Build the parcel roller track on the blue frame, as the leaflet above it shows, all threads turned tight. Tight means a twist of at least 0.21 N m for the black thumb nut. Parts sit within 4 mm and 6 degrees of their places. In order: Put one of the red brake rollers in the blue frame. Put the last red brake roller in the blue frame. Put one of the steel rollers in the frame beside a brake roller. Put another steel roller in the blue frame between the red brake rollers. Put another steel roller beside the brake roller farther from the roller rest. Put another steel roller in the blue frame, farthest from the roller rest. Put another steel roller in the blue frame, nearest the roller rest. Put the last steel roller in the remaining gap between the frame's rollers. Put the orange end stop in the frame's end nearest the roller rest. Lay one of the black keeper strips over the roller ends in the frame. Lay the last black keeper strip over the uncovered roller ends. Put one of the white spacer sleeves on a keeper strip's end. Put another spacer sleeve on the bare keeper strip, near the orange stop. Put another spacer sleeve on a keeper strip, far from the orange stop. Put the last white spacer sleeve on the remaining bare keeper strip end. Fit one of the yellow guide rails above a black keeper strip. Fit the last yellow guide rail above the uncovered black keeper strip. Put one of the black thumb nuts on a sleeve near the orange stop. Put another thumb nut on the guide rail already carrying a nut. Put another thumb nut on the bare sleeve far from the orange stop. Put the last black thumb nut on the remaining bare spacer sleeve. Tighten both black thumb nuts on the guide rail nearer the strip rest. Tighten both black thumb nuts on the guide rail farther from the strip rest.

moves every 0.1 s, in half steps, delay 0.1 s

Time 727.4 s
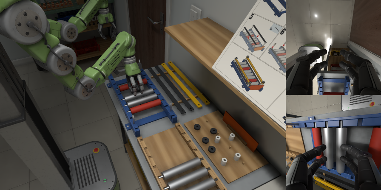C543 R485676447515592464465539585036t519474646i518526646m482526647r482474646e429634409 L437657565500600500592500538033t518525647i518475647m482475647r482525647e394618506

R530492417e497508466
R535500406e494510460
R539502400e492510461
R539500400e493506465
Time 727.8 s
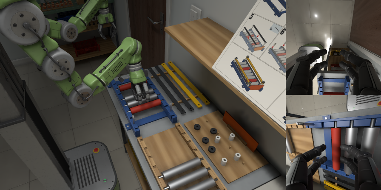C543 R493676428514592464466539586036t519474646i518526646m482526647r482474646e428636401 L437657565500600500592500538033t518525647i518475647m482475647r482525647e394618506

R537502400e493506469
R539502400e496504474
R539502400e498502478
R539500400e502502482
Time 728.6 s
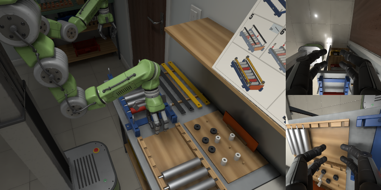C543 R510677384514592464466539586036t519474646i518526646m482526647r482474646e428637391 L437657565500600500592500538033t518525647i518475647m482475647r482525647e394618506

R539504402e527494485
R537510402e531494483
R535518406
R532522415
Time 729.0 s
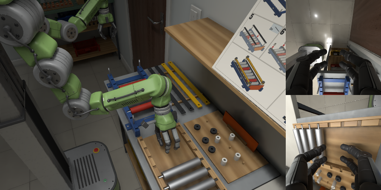C543 R519679363514592464466539586036t519474646i518526646m482526647r482474646e434635387 L438657565500600500592500538033t518525647i518475647m482475647r482525647e394618506

R526520435
R516514458
R508506479
hold
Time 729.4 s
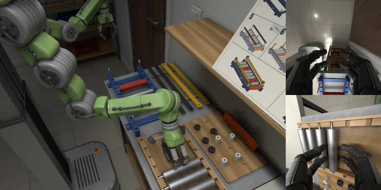C543 R523683353514592464466539585036t519474646i518526646m482526647r482474646e438634385 L438657565500600500592500538033t518525647i518475647m482475647r482525647e394618506

hold
hold
hold
Re506514499
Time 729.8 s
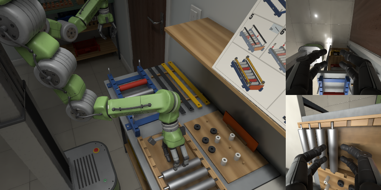C543 R523683353514592463466539585036t519474646i518526646m482526647r482474646e438634385 L437657565500600500592500538033t518525647i518475647m482475647r482525647e394618506

R502506498
R502514496
R505522489502500500500
R505530487
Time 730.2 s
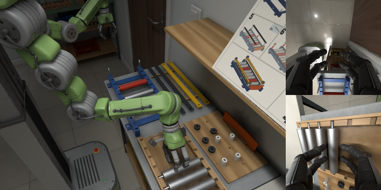C543 R524686352514592464466539585036t519474646i518526646m482526647r482474646e439636384 L438657565500600500592500538033t518525647i518475647m482475647r482525647e394619506

R503526488
R501518492
R500510496
hold
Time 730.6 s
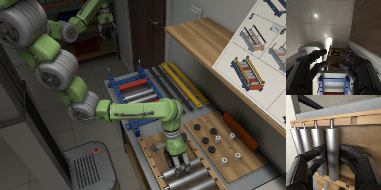C543 R525690350514592464466539586036t519474646i518526646m482526647r482474646e439636384 L438657565500600500592500538033t518525647i518475647m482475647r482525647e394619506

hold
hold
Rt500505500i500495500m500495500r500505500
Rt500510500i500490500m500490500r500510500
Rt500505499i500492498m500491498r500509498
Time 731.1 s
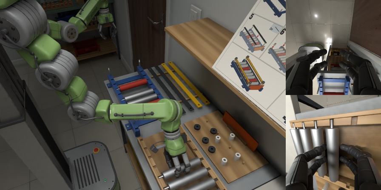C543 R525690350514592464466539586029t519478647i518523647m482523647r482478647e439636384 L438657565500600500592500538033t518525647i518475647m482475647r482525647e394619506

Rt500512495i500481493m500480492r500520492
Rt500521490i500469485m500468484r500531484
Rt500523489i500468484m500468483r500533483
Rt500522490i500469485m500468484r500532484
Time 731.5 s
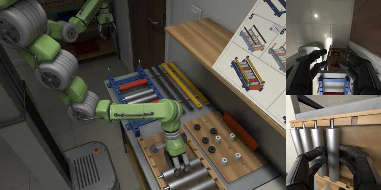C543 R525691350514592464466539586025t519480646i518521646m482521646r482480646e439636384 L438657565500600500592500538033t518525647i518475647m482475647r482525647e394619506

hold
R498492500
R498482502
R493468513
R487454529
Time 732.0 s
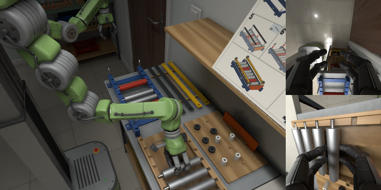C543 R524687351514592464466539586025t519480646i518521646m482521646r482480646e439636384 L438657565500600500592500538033t518525647i518475647m482475647r482525647e394619506

R477448550
R469454573
R464460588
R460464592
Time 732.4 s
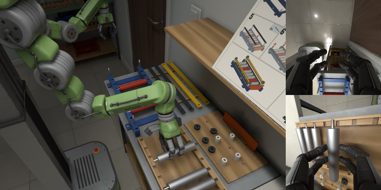C543 R518677366515592464466539585025t519480646i518521646m482521646r482480646e434638388 L437657565500600500592500538033t518525647i518475647m482475647r482525647e394619506

R459466594
R459468594
R461466594
R459468594
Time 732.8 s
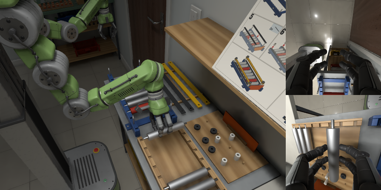C543 R510670387515592464466539585025t519480646i518521646m482521646r482480646e430638392 L437657565500600500592500538033t518525647i518475647m482475647r482525647e394619506

R462474590
R469486575
R474494565
R472498567
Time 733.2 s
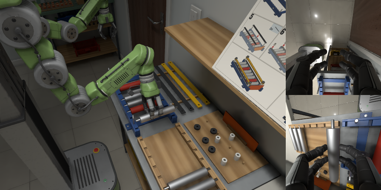C543 R503666404515592464466539585025t519480646i518521646m482521646r482480646e429638395 L437657565500600500592500538033t518525647i518475647m482475647r482525647e394619506

R465498582
R457498596
R455504601
R457510600
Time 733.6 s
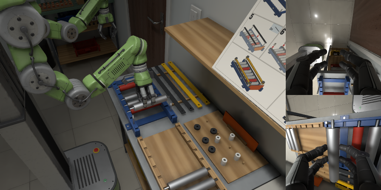C543 R495667424515592463466539585025t519480646i518521646m482521646r482480646e428632400 L437657565500600500592500538033t518525647i518475647m482475647r482525647e394619506

R459512600
R461510600
R461510598
R459510598e511480553
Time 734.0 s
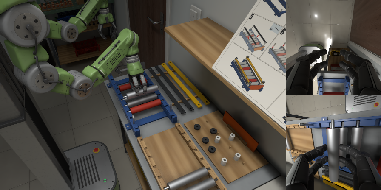C543 R486670446515592463466540585025t519480646i518521646m482521646r482480646e430627409 L438657565500600500592500538033t518525647i518475647m482475647r482525647e395619506

R457510598
R459510598
R459512600
R461514598
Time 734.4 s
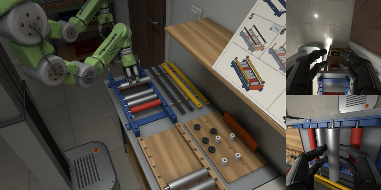C543 R477673468515592463466540585025t519480646i518521646m482521646r482480646e431624423 L437657565500600500592500538033t518525647i518475647m482475647r482525647e394619506

R464520590
R469526575
R479526550
R488520527
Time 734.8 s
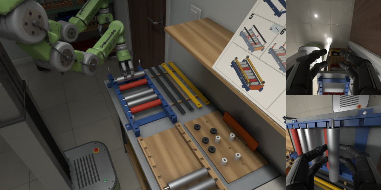C543 R470679484515592463466540585025t519480646i518521646m482521646r482480646e432621435 L437657565500600500592500538033t518525647i518475647m482475647r482525647e394619506

R495508509
R500500500
R500498498
hold
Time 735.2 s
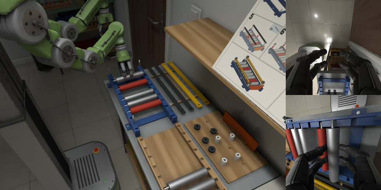C543 R470680486514592464466539586025t519480646i518521646m482521646r482480646e432620436 L437657565500600500592500538033t518525647i518475647m482475647r482525647e394619506

hold
R500502498
R500508496
R499518494500498500500
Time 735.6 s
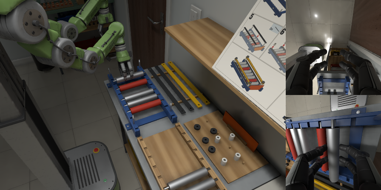C543 R470681486514592464466539586025t519480646i518521646m482521646r482480646e432620436 L437657565500600500592500538033t518525647i518475647m482475647r482525647e394619506

R501524494
R500522496
R498514498502500498500
R498506498
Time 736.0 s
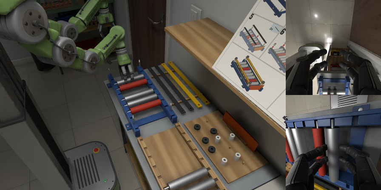C543 R470686485515592464465539585025t519480646i518521646m482521646r482480646e432621436 L437657565500600500592500538033t518525647i518475647m482475647r482525647e394619506

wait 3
R500500496t500511496i500483494m500483494r500517494
Rt499500500i500499500m500499500r500501500
Rt500499500i500501500m500501500r500499500
Rt500499500i500501500m500501500r500499500
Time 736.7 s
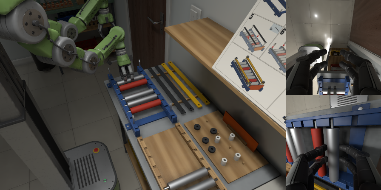C543 R470687485515592464465539585029t518478646i518522646m482522646r482478646e432621436 L437657565500600500592500538033t518525647i518475647m482475647r482525647e394619506

Rt500499500i500502500m500502500r500499500
Rt500499500
hold
hold
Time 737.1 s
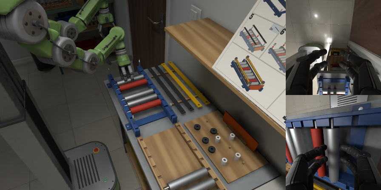C543 R470687485515592464465539585032t518476646i518524646m482524646r482477646e432621436 L437657565500600500592500538033t518525647i518475647m482475647r482525647e394619506

R498492500
R496480504
R494468505m500501500r500499500
R496458500t500499500i500501500r500498500
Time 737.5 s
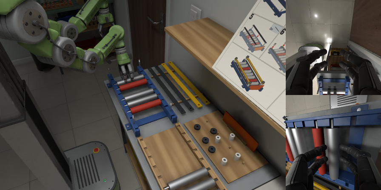C543 R470683486516592464465539585032t518476646i518524646m482524646r482477646e432621436 L437657565500600500592500538033t518525647i518475647m482475647r482525647e394619506

R506456479t500498500m500501500
R519464448498502502500i500502500m500501500r500498500
R531476421
R535488404
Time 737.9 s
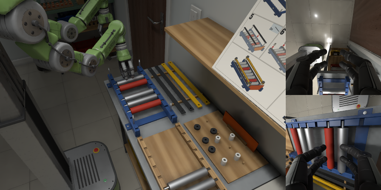C543 R473676477514592464466538586035t518474646i518526646m482526646r482474646e432624429 L437657565500600500592500538033t518525647i518475647m482475647r482525647e394619506

R539498396
R541500396
R539500398
R539502396
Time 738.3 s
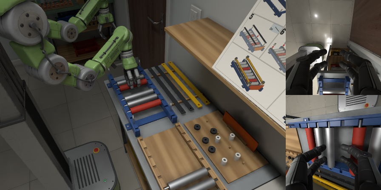C543 R482675455514592465465538586036t518474646i518526646m482526646r482474646e430629414 L437657565500600500592500538033t518525647i518475647m482475647r482525647e394619506

R541502396
R541502396
R541502398
R541500396
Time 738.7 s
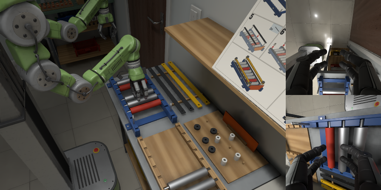C543 R491676433514592464465538586036t518474646i518526646m482526646r482474646e428632402 L437657565500600500592500538033t518525647i518475647m482475647r482525647e394619506

R539500398
R539502398
R539502398
R539500398
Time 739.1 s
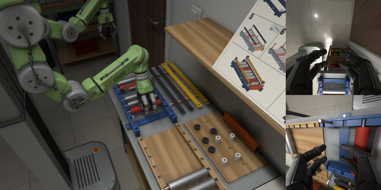C543 R500676411514592464465538586036t518474646i518526646m482526646r482474646e426634395 L437657565500600500592500538033t518525647i518475647m482475647r482525647e394619506

R539500398
R541500398
R541502398
R539502398
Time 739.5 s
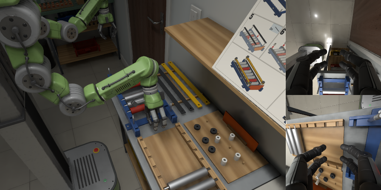C543 R509676389514592464465538586036t518474646i518526646m482526646r482474646e427634391 L437657565500600500592500538033t518525647i518475647m482475647r482525647e394619506

R539500398
R541500398
R541502400
R539506400
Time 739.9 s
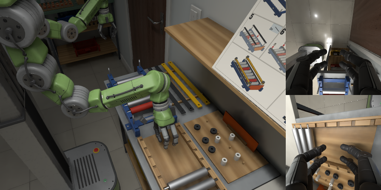C543 R518677367514592464465538586036t518474646i518526646m482526646r482474646e433634388 L437657565500600500592500538033t518525647i518475647m482475647r482525647e394619506

R537512404
R537520406
R531522421
R523518442
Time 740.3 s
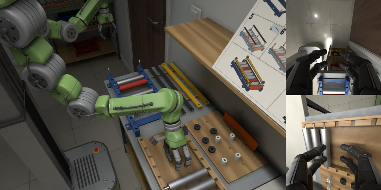C543 R526681347514592464465538586036t518474646i518526646m482526646r482474646e441632382 L438657565500600500592500538033t518525647i518475647m482475647r482525647e394619506

R513510467
R505504487
R500500498
hold
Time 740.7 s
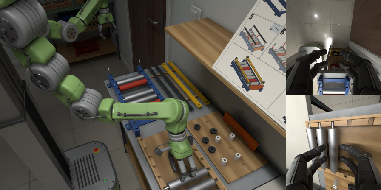C543 R528682342514592464466539586036t518474646i518526646m482526646r482474646e443631381 L438657565500600500592500538033t518525647i518475647m482475647r482525647e394619506

hold
hold
R500504498
R500508496
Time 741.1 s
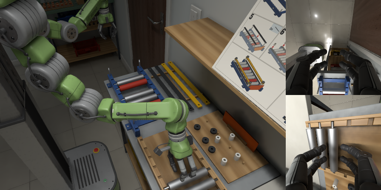C543 R528683342514592464466539585036t518474646i518526646m482526646r482474646e443631381 L438657565500600500592500538033t518525647i518475647m482475647r482525647e394619506

R501514494
R501520492500500498500
R503524490
R503524490
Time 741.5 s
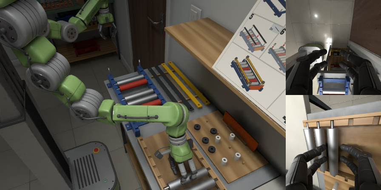C543 R529687341515592464466539585036t518474646i518526646m482526646r482474646e444631380 L438657565500600500592500538033t518525647i518475647m482475647r482525647e394619506

R501518492
R499512494
hold
hold
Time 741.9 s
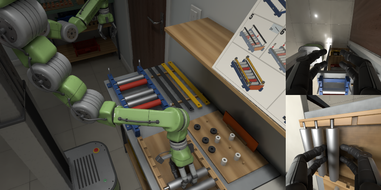C543 R529690339515592464466539585036t518474646i518526646m482526646r482474646e445631380 L438657565500600500592500538033t518525647i518475647m482475647r482525647e394619506

hold
R498500500
Rt500502500i500498500m500498500r500502500
Rt500507500i500493500m500492500r500508500
Rt500502500i500499500m500499500r500501500
Rt500505498i500491497m500491497r500509497
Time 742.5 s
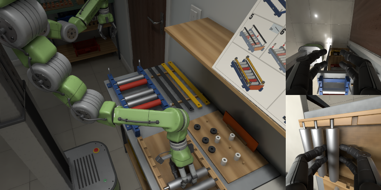C543 R529690339515592464466539585030t518477646i518523646m482523647r482477647e444631380 L438657565500600500592500538033t518525647i518475647m482475647r482525647e394619506

Rt500514494i500479492m500478491r500521491
Rt500522490i500468485m500466484r500533484
Rt500522491m500467484
hold
R498496500
R498486500
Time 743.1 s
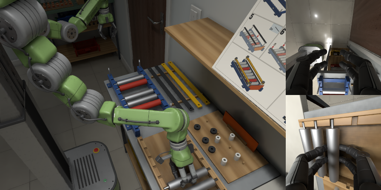C543 R529691339515592464466539585025t518480645i518521645m482521645r482479645e444631380 L438657565500600500592500538033t518525647i518475647m482475647r482525647e394619506

R496476504
R490462519
R481452538
R472454563
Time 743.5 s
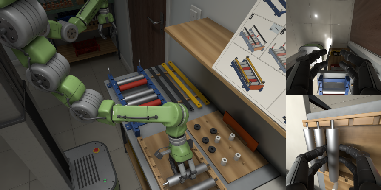C543 R528685342515592464466539585025t518480645i518521645m482521645r482479645e443631381 L438657565500600500592500538033t518525647i518475647m482475647r482525647e394619506

R466460584
R461466594
R459470596
R459474596
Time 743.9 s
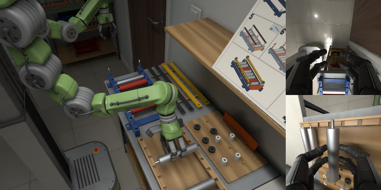C543 R519676363515592463466540585025t518480645i518521645m482521645r482480645e434633387 L437657565500600500592500538033t518525647i518475647m482475647r482525647e394619506

R459472596
R459472596
R459472596
R461474596
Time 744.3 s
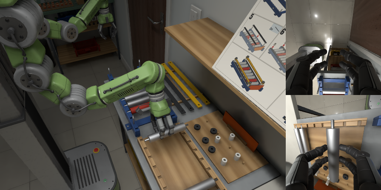C543 R510670384515592463466540585025t518480645i518521645m482521645r482479645e428633391 L438657565500600500592500538033t518525647i518475647m482475647r482525647e394619506

R461476596
R459482598
R459490598
R459498598
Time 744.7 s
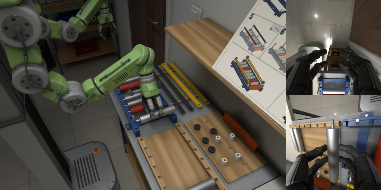C543 R502666406515592463466540585025t518480645i518521645m482521645r482480645e427631395 L437657565500600500592500538033t518525647i518475647m482475647r482525647e394619506

R457502598
R457504598
R459508600
R459510600
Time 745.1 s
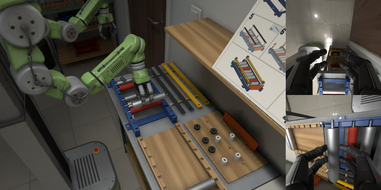C543 R493667428515592463466540585025t518480645i518521645m482521645r482480645e428630401 L437657565500600500592500538033t518525647i518475647m482475647r482525647e394619506

R459510598
R459508598
R459508598
R459510598
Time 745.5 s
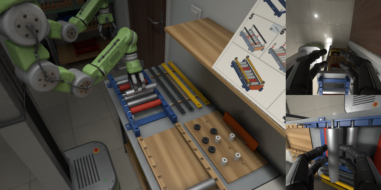C543 R484670450515592463466540585025t518480645i518521645m482521645r482480645e430626411 L437657565500600500592500538033t518525647i518475647m482475647r482525647e394619506

R459510598
R459508598
R459508598
R459508598
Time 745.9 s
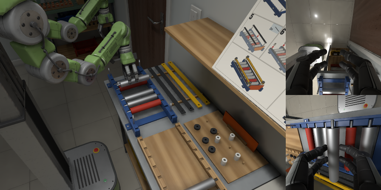C543 R476673471515592463466540585025t518480645i518521645m482521645r482480645e432624426 L437657565500600500592500538033t518525647i518475647m482475647r482525647e394619506

R459510596
R460516590
R465524580
R475526557
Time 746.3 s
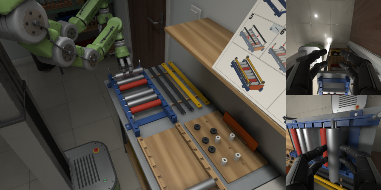C543 R467677491515591462466541585025t518480645i518521645m482521645r482480645e432616442 L437657565500600500592500538033t518525647i518475647m482475647r482525647e394619506

R485522534
R493512513
R498504502
hold
